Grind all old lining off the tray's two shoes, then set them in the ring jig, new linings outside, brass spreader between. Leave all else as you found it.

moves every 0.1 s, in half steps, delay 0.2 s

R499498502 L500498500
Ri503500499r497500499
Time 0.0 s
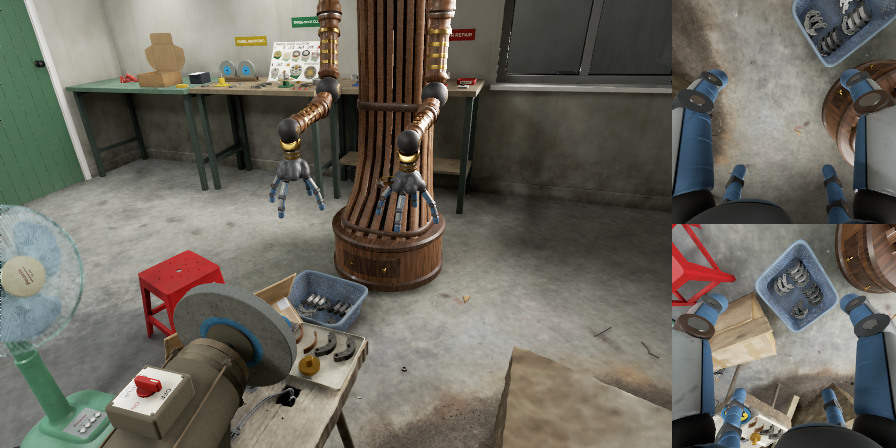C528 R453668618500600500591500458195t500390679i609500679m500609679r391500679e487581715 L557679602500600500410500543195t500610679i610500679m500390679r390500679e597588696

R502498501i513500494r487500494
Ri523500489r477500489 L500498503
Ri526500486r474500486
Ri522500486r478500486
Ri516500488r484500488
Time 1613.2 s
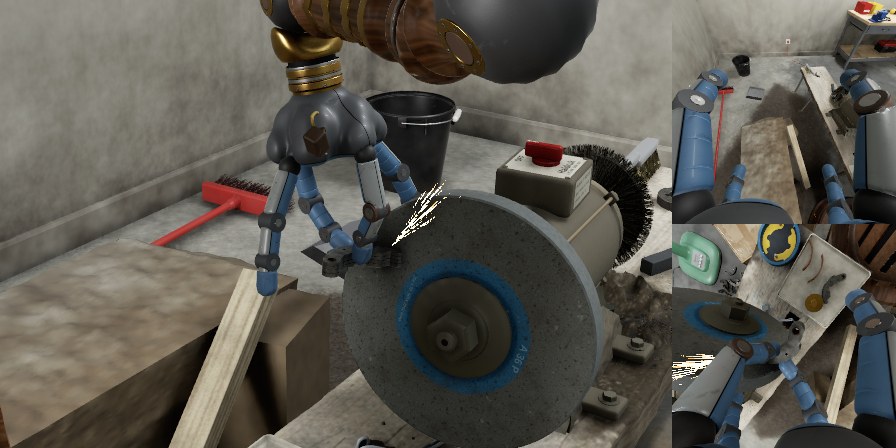C524 R503617505520597487434523572006t500481679i616500677m495508673r384500677e528531421 L369503582564550559572434478195t500610679i610500679m500390679r390500679e287536471

hold
hold
hold
hold
hold
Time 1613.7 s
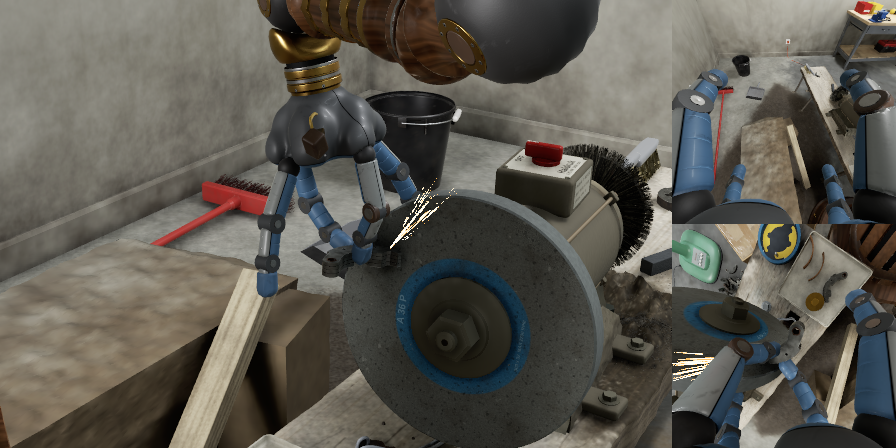C524 R502617505520597487435523572006t500481679i616500677m495508673r384500677e528531421 L369503582564550559572434478195t500610679i610500679m500390679r390500679e287536471

hold
hold
Rt499520488m508481487
hold
R502502505497498501500
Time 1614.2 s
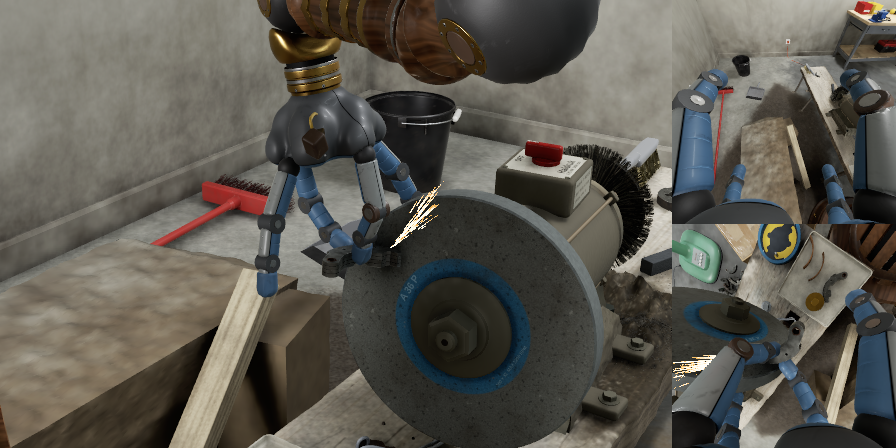C524 R502617505520597487435523572006t500481679i616500677m495508673r384500677e528531421 L369503582564550559572434478195t500610679i610500679m500390679r390500679e287536471

R501502507497498503500
R499502506497498503500t499520487
Rt499521487
Rt499521487
Rt499521487
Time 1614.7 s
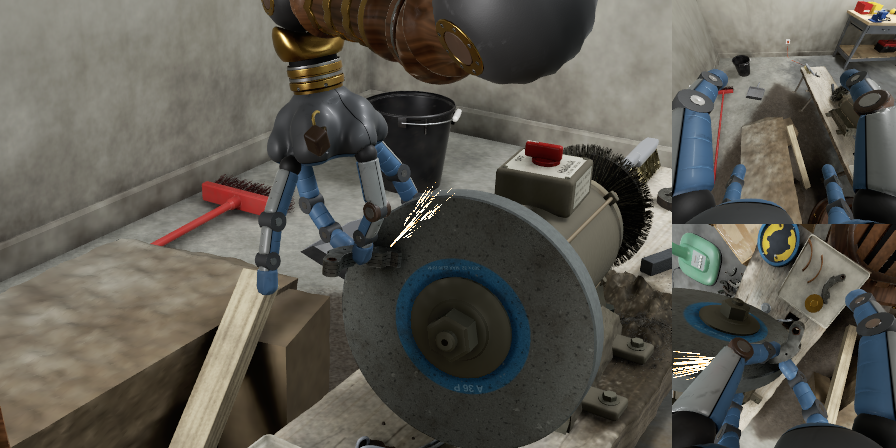C524 R503617505519597485435524572006t500481679i616500677m496508673r384500677e527532422 L369503582564550559572434478195t500610679i610500679m500390679r390500679e287536471

Rt499521487m509482487
Rt499521487
Rt499521487
Rt499521487
Rt499521488
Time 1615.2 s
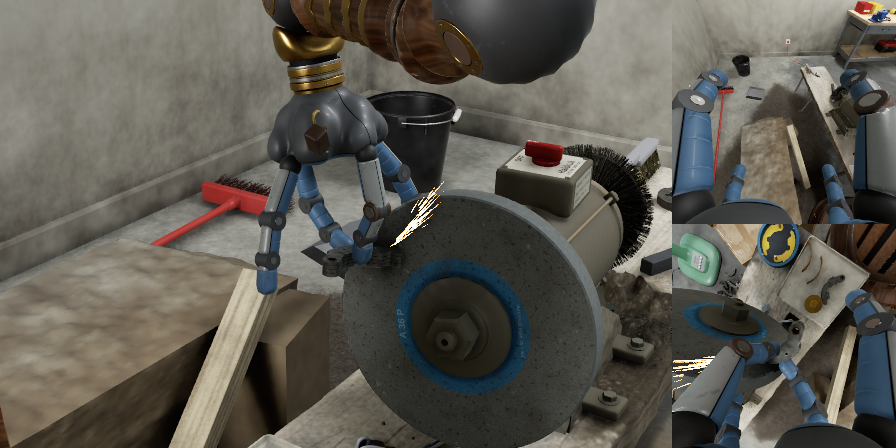C524 R503617505518597485435524572006t500481679i616500677m496508673r384500677e527532422 L369503582564550559572434478195t500610679i610500679m500390679r390500679e287536471

Rt499521488
Rt499521487
R497502501503496499500t499521487
R492502492508496497500t499521487
R486498492508498497500t498521487
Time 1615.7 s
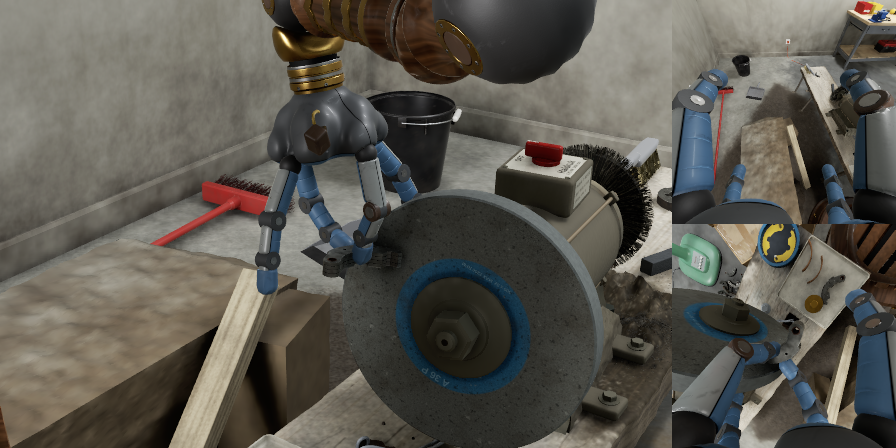C524 R502617505519597485434524572006t500481679i616500677m496508673r384500677e528531422 L369503582564550559572434478195t500610679i610500679m500390679r390500679e287536471

R477488498t499520487
R479488504t499520487m506481487
R489496504t499520487
R497500503t499520487
Rt499520487
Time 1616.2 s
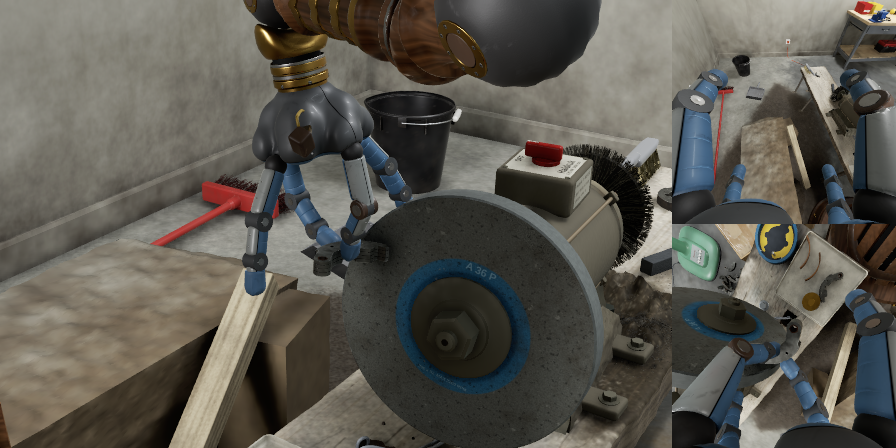C524 R499615504520597489434522572007t500481679i616500677m498508674r384500677e527531420 L369503582564550559572434478195t500610679i610500679m500390679r390500679e287536471

Rt499520488
Rt499520488
Rt499520488
hold
hold
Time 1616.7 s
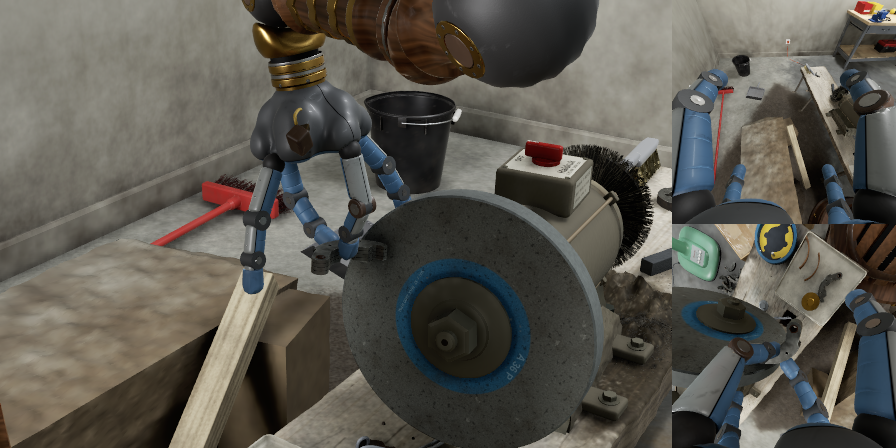C524 R499615504520597489434522572007t500481679i616500677m498508674r384500677e527531420 L369503582564550559572434478195t500610679i610500679m500390679r390500679e287536471

hold
R486468498
R471434492500496500500e517486492
R469426482501474507500t499520487m505481487
R474436471502450514500
